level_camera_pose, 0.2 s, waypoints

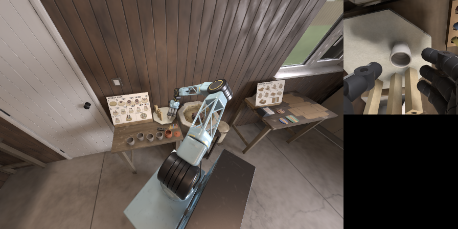R -12 898 910, -31 95 2, -4 1 -100, 61, tips 0 -43 176, 30 41 178, 0 42 178, -30 41 178. Base. Head -52 46. Camera 1032, 0 72 69, 100 0 0
R497724477469595502496501400061t500500500i500500500m500500500r500500500 B500500500 E500500

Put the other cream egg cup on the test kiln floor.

R494731478469595502496501400061
